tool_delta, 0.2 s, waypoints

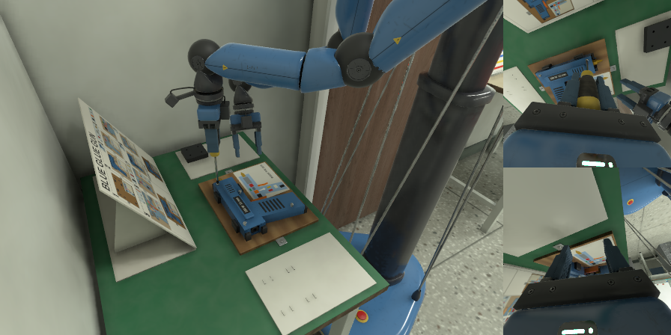R -16 605 842, 10 87 -49, 98 0 19, 60. L -102 467 690, 0 100 -1, 1 1 100, 30. Base. Camera 1432, -1 62 78, 100 1 0

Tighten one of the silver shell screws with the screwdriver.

R500500500 L500500502500500500470 B500500500
